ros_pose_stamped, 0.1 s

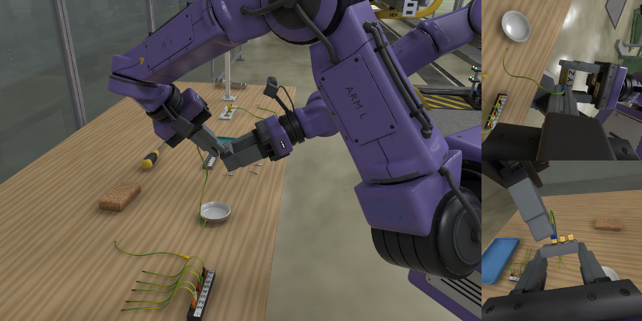R 495 266 215, 39 82 -42, 91 -42 1, 49. L 490 301 246, -3 -67 -74, -33 -70 64, 4. Camera -135 623 563, 77 -47 -44, -52 -86 0
right_pose: {position: {x: 0.4948, y: 0.2664, z: 0.2147}, orientation: {x: -0.707, y: -0.457, z: -0.458, w: 0.286}}
right_gripper: {position: 0.0489}
left_pose: {position: {x: 0.4900, y: 0.3015, z: 0.2464}, orientation: {x: 0.920, y: -0.158, z: 0.048, w: 0.356}}
left_gripper: {position: 0.0038}

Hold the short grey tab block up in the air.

right_pose: {position: {x: 0.4947, y: 0.2695, z: 0.2201}, orientation: {x: -0.703, y: -0.455, z: -0.464, w: 0.289}}
right_gripper: {position: 0.0393}
left_pose: {position: {x: 0.4838, y: 0.2993, z: 0.2419}, orientation: {x: 0.916, y: -0.142, z: 0.094, w: 0.364}}
left_gripper: {position: 0.0000}
